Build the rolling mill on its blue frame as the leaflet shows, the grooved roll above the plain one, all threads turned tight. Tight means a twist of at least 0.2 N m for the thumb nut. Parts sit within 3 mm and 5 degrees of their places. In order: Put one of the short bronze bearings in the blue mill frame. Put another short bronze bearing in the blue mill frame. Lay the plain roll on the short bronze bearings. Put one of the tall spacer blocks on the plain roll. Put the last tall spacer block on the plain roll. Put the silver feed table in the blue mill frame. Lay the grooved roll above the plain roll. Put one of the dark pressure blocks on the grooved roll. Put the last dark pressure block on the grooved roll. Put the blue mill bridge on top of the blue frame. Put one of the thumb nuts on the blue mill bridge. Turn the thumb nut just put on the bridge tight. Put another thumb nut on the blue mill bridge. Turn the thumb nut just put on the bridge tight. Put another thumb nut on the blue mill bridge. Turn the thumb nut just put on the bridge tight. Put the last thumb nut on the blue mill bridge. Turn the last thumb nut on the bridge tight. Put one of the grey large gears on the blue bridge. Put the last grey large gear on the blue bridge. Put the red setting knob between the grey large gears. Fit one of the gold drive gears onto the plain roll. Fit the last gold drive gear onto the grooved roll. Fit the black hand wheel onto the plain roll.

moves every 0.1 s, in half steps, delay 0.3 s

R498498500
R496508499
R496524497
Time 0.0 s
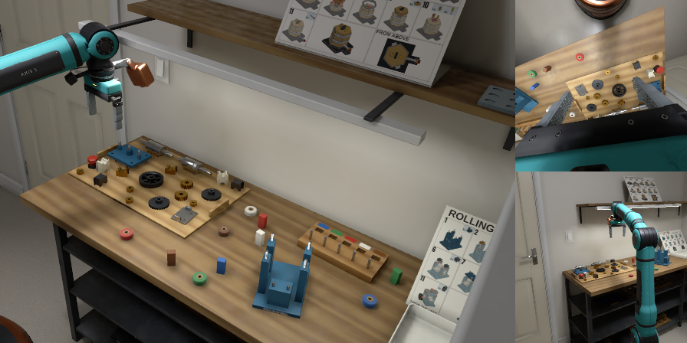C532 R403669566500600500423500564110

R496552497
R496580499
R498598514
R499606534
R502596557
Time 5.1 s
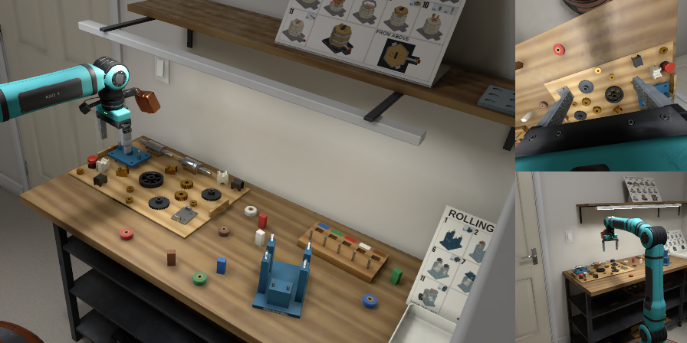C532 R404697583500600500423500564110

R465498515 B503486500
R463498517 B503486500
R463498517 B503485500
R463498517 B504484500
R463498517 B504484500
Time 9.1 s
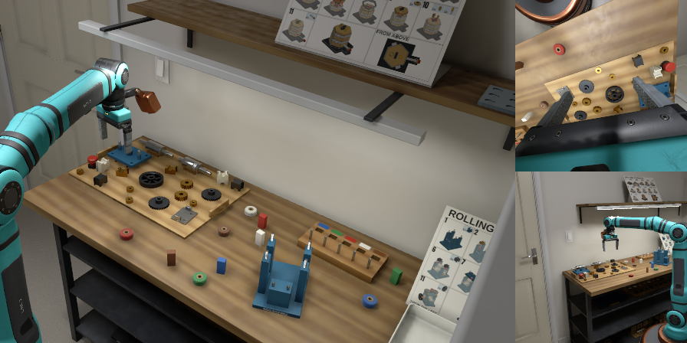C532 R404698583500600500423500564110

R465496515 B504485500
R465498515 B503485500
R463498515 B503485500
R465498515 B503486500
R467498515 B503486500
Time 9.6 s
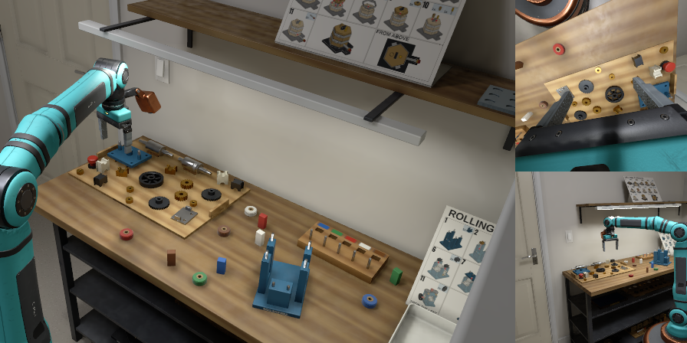C532 R404697583500600500423500564110

R468498513 B503486500
R470496512 B503487500
R470496512 B503487500
R470498514 B503488500
R472498512 B503488500
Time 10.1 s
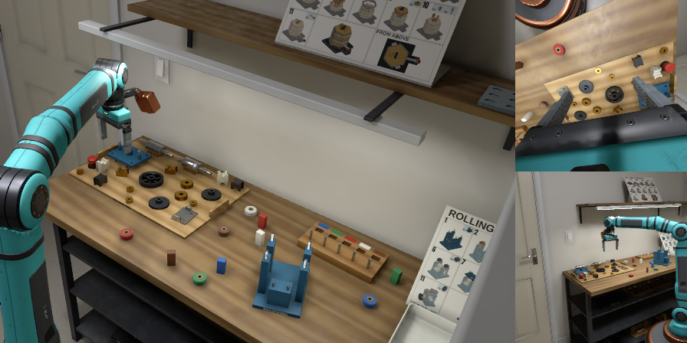C532 R404698583500600500423500564110

R472498512 B503488500
R472496510 B503488500
R474496510 B503489500
R474498510 B502490500
R476498511 B502490500
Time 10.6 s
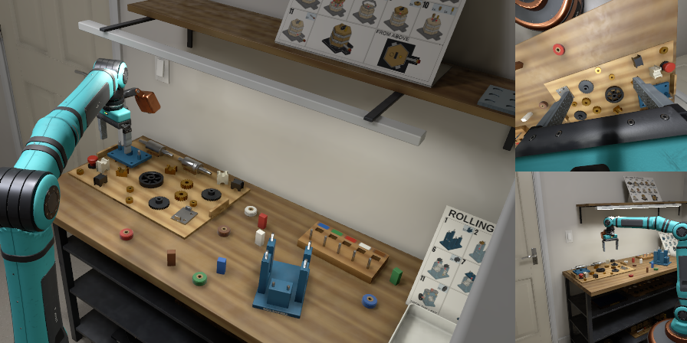C532 R404698583500600500423500564110

R476498509 B502491500
R478496509 B502491500
R478498509 B502491500
R481496507 B502492500
R483498506 B502493500
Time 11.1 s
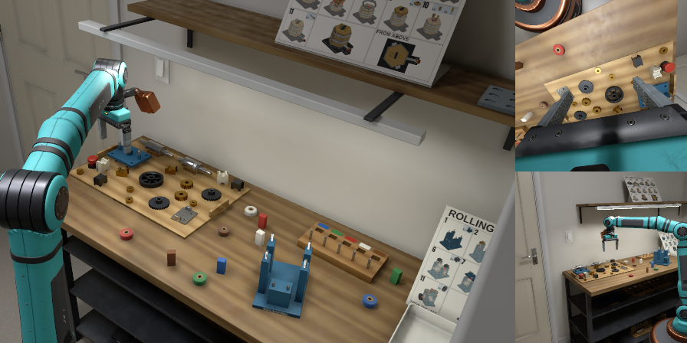C532 R404698583500600500423500564110

R483498506 B502493500
R485498504 B502493500
R485496504 B501493500
R485496504 B501494500
R487496504 B501495500
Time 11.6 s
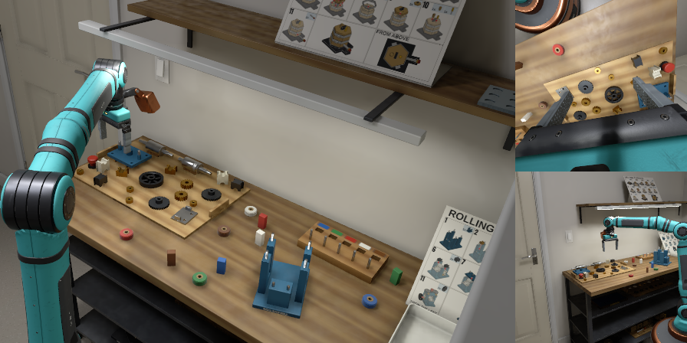C532 R404698583500600500423500564110

R489498504 B501496500
R491498503 B501496500
R492498501 B501496500
R492496501 B501497500
B501498500
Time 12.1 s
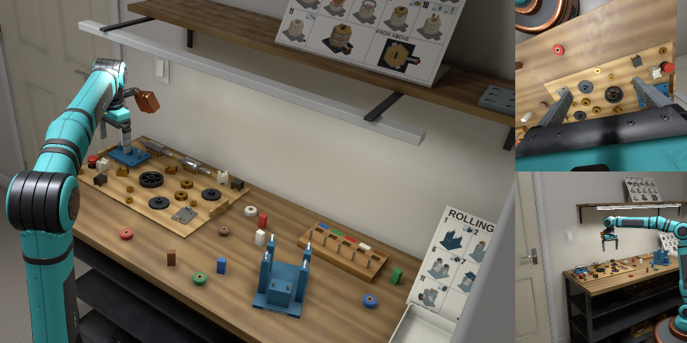C532 R403698583500600500423500564110

R494498501 B500498500
R496498499
B500499500
hold
hold
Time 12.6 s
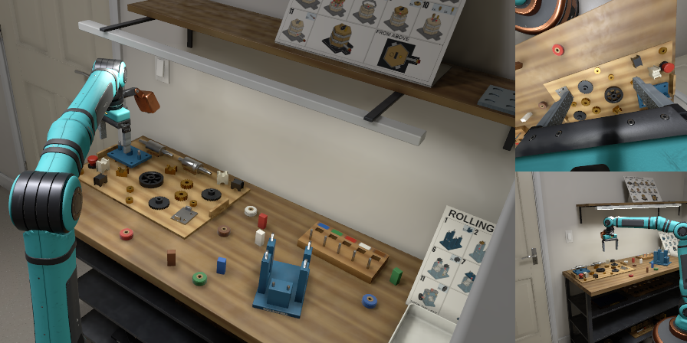C532 R403698583500600500423500564110

hold
R499504506505506497500
R497514518509512493500
R492530537514522486500
R490544553521530479460
R487560571527542470460
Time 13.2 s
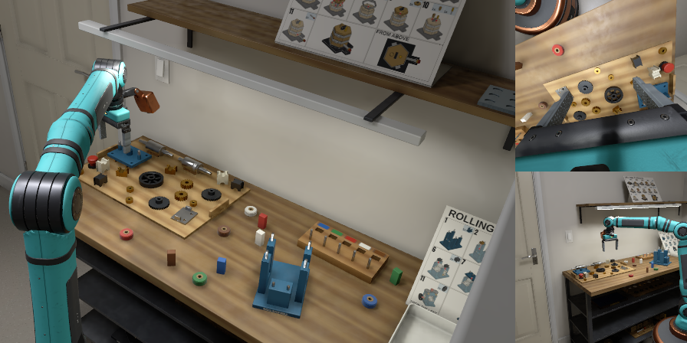C532 R403698583500600500424500565110

R486572583530550462460
R484578593529556454460
R484582597528558450500
R484582597524558447500
R482582594522558445500
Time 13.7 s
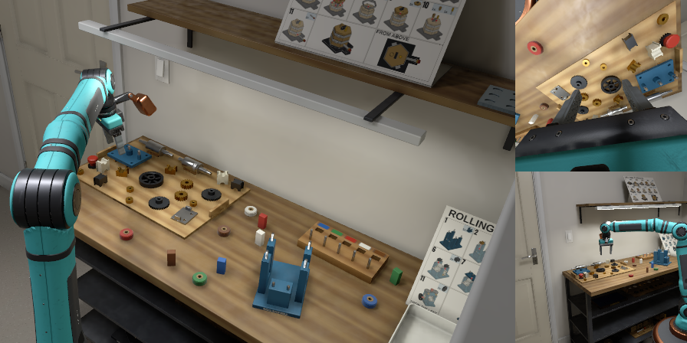C532 R401707595518598512441501580067

R483580590516558444500
R483576584512556445500
R485572571507550453500
R488566557504540462500
R493556533500526474500
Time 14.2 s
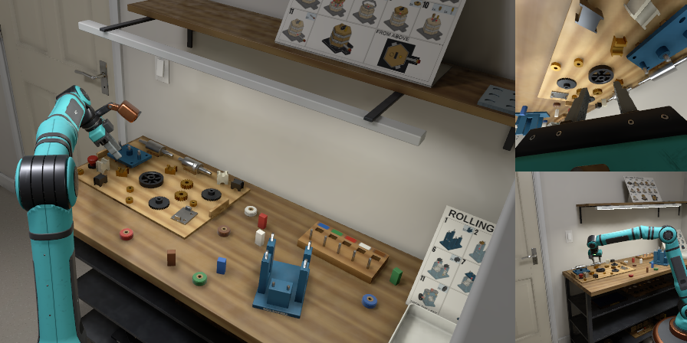C532 R398725615557582512479501598045

R498546516
R500530502
hold
hold
hold
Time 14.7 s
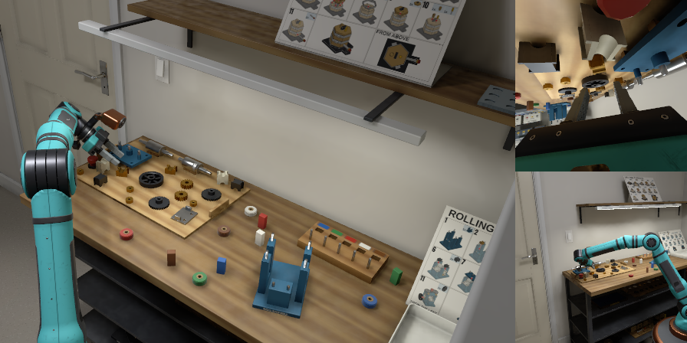C532 R395738626576564496505500600045

hold
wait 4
R503496496
hold
hold
R500496498
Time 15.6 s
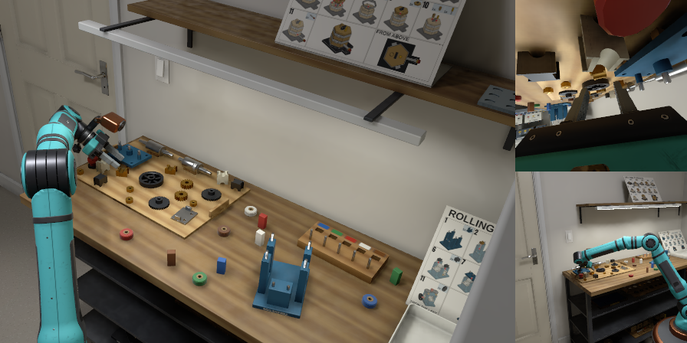C532 R395741626577564496505500600045

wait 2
R500514498
R500532498502502500500
R500542498
R500538498
R500524498
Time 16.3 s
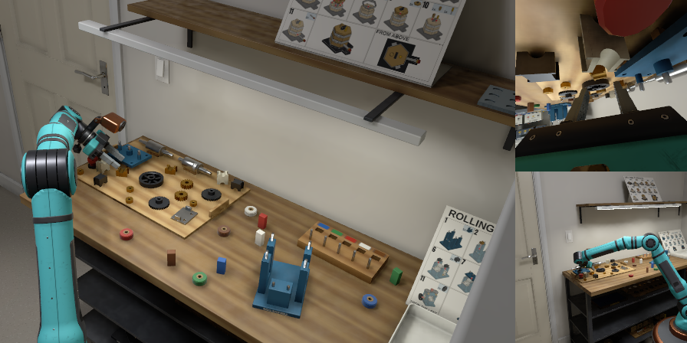C532 R396742626577564496505500600045

R498512498500500500460
R498502498500500500460
R498498498500500500460
R500496498500500500473
R500494498
